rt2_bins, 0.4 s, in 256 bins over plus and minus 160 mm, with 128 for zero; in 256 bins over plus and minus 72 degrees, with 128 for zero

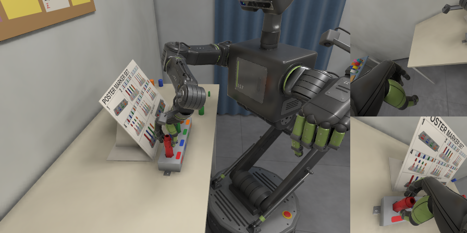R 481 38 108, 0 0 -100, 37 -93 0, 32, tips 15 23 124, 24 70 125, 7 69 125, -10 42 56, -22 42 51. L 341 431 300, 0 0 -100, -100 9 0, 27, tips 15 -17 125, 15 -75 125, 6 -44 74, -10 -41 66, -21 -39 59. Base. Camera 700 627 599, -34 -78 -53, -89 44 -8

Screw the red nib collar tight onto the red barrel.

0 127 127 128 128 128 204 171 128 128 128 127 128 128 128 128 128 128 127 134 128 127 132 128 128 128 128 128 128 183 128 128 128 128 128 128 128 128 128 128 128 128 128 128 128 128 128 128
